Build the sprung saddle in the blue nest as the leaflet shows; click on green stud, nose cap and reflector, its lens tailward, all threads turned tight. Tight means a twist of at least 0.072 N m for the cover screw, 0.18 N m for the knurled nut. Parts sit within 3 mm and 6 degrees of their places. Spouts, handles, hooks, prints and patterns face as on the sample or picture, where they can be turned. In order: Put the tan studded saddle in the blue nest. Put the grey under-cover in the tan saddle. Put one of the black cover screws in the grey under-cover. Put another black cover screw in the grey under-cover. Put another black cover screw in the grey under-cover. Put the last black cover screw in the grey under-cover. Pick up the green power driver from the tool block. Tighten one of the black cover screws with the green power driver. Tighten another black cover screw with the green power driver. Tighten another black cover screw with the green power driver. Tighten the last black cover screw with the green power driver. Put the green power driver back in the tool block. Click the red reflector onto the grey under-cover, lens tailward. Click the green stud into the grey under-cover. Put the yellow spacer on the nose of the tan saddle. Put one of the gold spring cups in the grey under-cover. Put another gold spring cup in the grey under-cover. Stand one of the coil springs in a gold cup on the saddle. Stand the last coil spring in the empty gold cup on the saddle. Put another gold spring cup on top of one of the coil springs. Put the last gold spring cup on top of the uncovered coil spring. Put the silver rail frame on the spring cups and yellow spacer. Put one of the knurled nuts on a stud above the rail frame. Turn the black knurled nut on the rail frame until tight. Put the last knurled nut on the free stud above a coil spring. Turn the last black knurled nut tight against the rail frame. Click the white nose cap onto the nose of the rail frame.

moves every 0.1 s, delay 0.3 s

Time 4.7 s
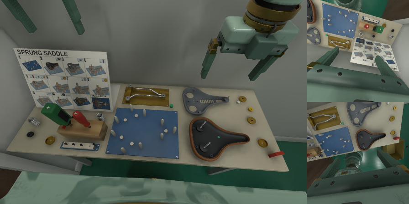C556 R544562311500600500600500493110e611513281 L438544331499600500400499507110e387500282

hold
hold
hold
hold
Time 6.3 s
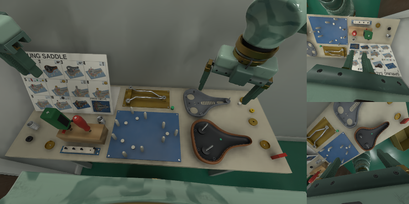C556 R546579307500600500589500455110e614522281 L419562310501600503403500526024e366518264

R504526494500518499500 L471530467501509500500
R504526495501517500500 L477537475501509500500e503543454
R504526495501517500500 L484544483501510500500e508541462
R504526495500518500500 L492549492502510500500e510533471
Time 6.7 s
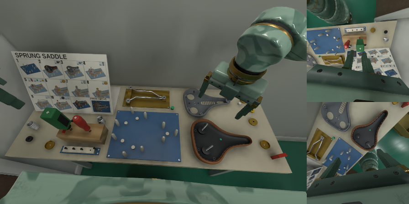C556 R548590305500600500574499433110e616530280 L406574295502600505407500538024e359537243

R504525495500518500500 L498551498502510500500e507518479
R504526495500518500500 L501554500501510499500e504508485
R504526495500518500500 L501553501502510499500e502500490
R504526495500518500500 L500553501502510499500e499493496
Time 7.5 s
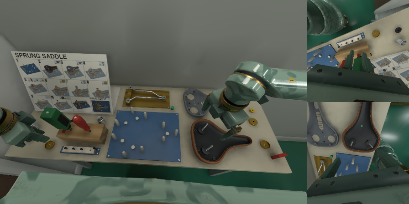C556 R551613301500600500529500404110e619544277 L401618289507599507423501564024e363555222

R503516497500511500500 L501530500501506499500e497483533
R502510497500508500500 L501519500501503499500
R501506498500505500500 L501511500501502500500
R500504499 L500506500
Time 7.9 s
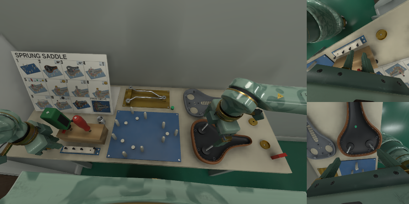C556 R553623299500600500506500400110e619551274 L401637289509599509432500573024e359544234

R500503500500502500500 L500504500500501500500
hold
hold
R500499499
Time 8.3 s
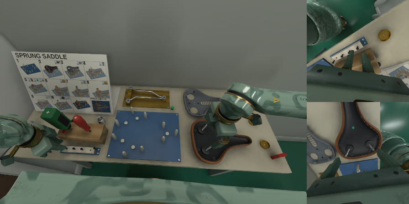C556 R553626298500600500499500400110e619553273 L401642289509599509434499575024e359542241

hold
hold
R501505497500499502500
R502512494501499504500
R501520495
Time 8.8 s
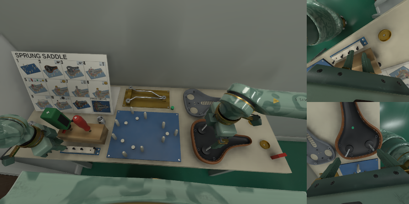C556 R553626298500600500498500400110e619554273 L401642289510599509434500575024e359542242

R500524499
R499524501
R500520500
R500514499
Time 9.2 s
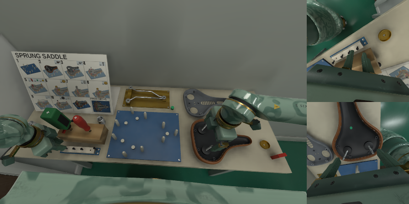C556 R553631297497600501499501400110e620556271 L401642289510599509434500575024e359542242

R500509500
R500505500
R500503500
hold
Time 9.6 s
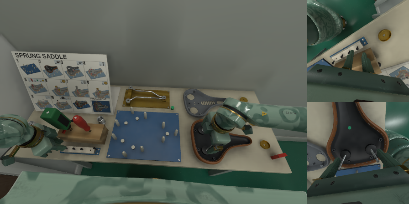C556 R553640296497600501499501400110e619561271 L401642289510599509434500575024e359542242

hold
R500499500500500500474
hold
hold
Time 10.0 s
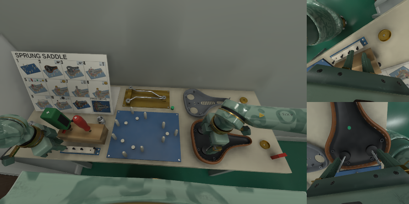C556 R553642297497600501499501400110e618561271 L401642289510599509434500575024e359542242

hold
R500498500
R500491500
R499481500
R497466500500500499500
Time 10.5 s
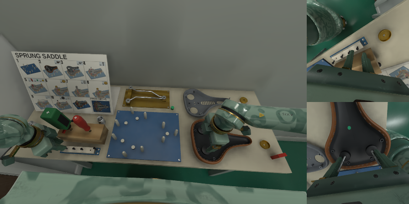C556 R553642297497600501499501400095e618561271 L401642289510599509434500575024e359542242

R493454500
R477459503
R461471505500501499500
R450483507
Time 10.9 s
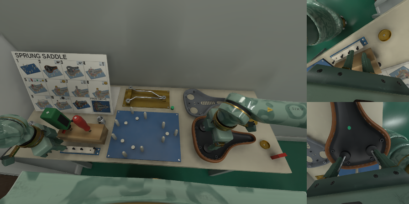C556 R552632297497600501498501400095e619558271 L401642289510599509434500575024e359542242

R447491508
R446496508500500500500
R447497508500501499500
R447497508
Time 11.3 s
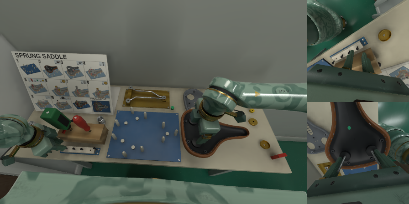C556 R535621299498600500497500400095e610555283 L401642289510599509434500575024e359542242

R446497508
R446497508
R446497508500501500500e446504512
R446497508e446504508
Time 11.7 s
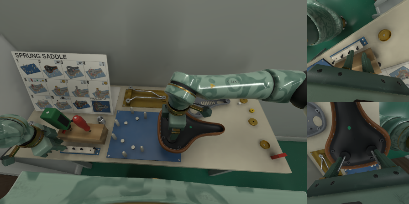C556 R512620303499600500496500400095e588558297 L401642289509599509434500575024e359542242

R446497508501501499500e445501504
R447497509
R450499508
R463507506500500500500
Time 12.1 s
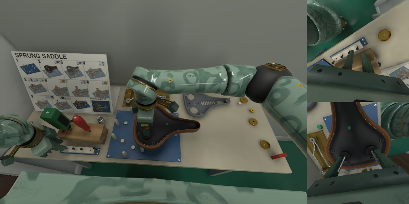C556 R488620306499600500495500400095e564559302 L401642289509599509434500575024e359542241

R479514503
R492515502
R500511501
R501507500
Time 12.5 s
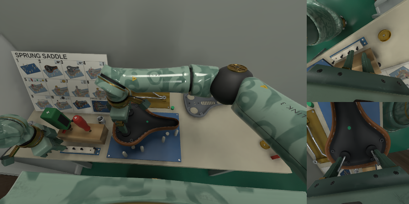C556 R470622309500600500494500400095e543559301 L401642289510599509434500575024e360542242

R501504500
hold
R501499500
R501498500500501499500
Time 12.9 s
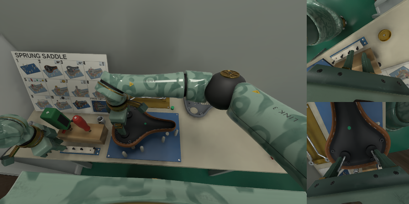C556 R469627310500600500495500400095e540562300 L401642289510599509434500575024e359542242

hold
hold
hold
hold
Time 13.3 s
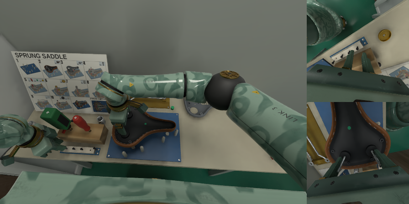C556 R469627310500600500494500400095e540563299 L401642289510599509434500575024e359542241

hold
hold
hold
R501498499
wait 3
R500502498
R500506496500499499500
R500508496
R500508497
R500508499
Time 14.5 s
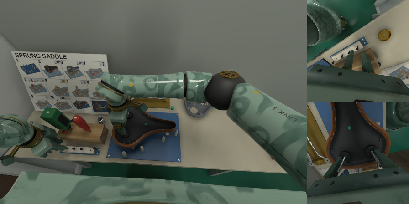C556 R469627309500600500494500400095e540563299 L401642289510599509434500575024e359542241

R500508500501500499500
R501510500
R501511499
R501510499
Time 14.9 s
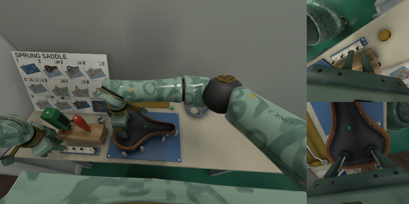C556 R469632308501600500495500400095e540565298 L401642289510599509434500575024e359542242

R500507500
R500504500
R500502499
hold
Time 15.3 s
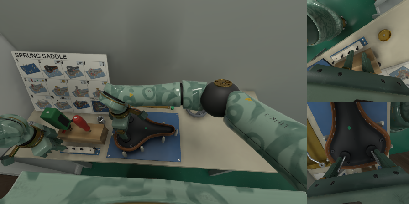C556 R469637308501600501495501400095e539568297 L401642289510599509434500575024e359542242

hold
hold
R500500500499500500515
hold
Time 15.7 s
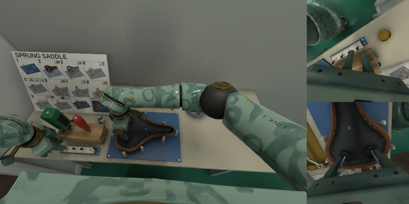C556 R469639308501600501495501400095e539568297 L401642289510599509434500575024e359542242

hold
hold
R501495499
R501487499
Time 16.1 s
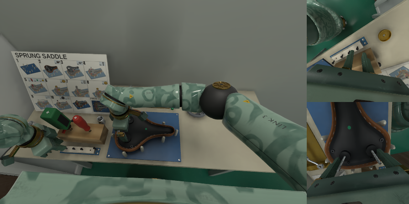C556 R469639308501600500495500400110e539569296 L401642289510599509434500575024e359542242

R500474500e504489506
R500459499
R511463504500500500460
R529483513500499500460
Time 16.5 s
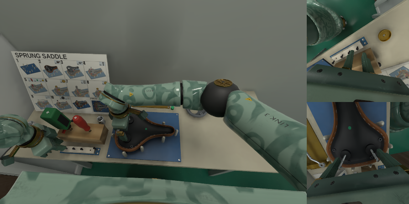C556 R469635308501600500495500400110e539567297 L401642289510599509434500575024e359542242

R543501520500498500460
R548509523500498500460
R548512523500499500465
R548513522500499500500e540505497
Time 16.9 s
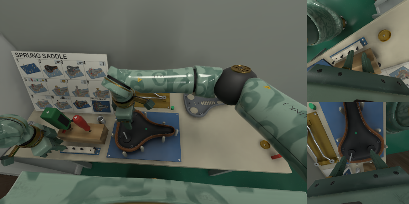C556 R477623312501600501496501400061e546560302 L401642289510599509434500575024e360542241

R548513522e538505494
R548513523500499500500e535503494
R548513523500498500500e533501493
R548513522e531501492
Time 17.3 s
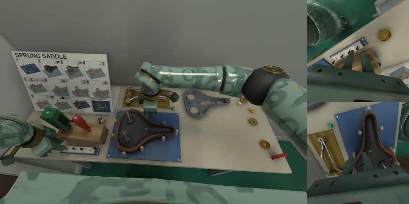C556 R498629322500600501498501400026e564561302 L401642289510599509434500575024e359542241

R547512522500499500500e528501491
R548513522500499500500
R548512523
R547512523500499500500
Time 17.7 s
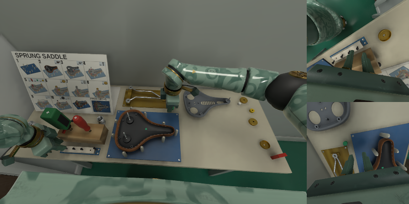C556 R518635332500600500500500400026e579562299 L401642289510599509434500575024e359542242

R547512523500498500500
R547512522
R542511520501499500500
R534509516
